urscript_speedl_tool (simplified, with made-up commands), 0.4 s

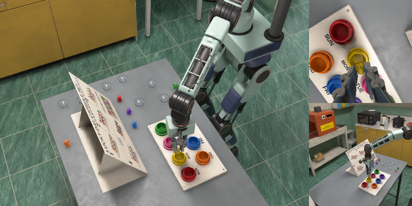R 91 1255 784, 1 100 1, -98 1 -20, 16. Base. Camera 2160, 0 78 62, 100 0 0

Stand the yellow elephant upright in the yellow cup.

speedl(in_tool([0.011, -0.012, 0.005, -0.01, 0.02, -0.05]), a=5)
rq_move(238)
set_base([0.000, 0.000, 0.000])
